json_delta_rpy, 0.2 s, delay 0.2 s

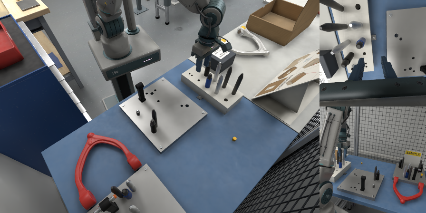R 500 246 187, 0 0 -100, 21 -98 0, 38. Camera 934 -162 711, -53 24 -81, 47 88 -4

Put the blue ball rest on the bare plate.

{"arm": {"position": {"x": 1.8, "y": 7.3, "z": -33.6}}}
